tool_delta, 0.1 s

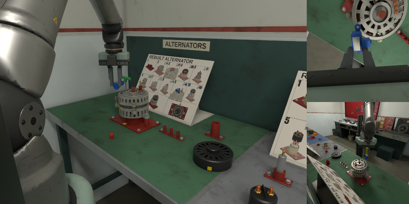R -151 206 842, 0 100 0, 100 0 -7, 21. Base. Camera 404, 0 32 95, 100 1 0

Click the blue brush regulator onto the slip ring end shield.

R512522492500500455480 B500500500
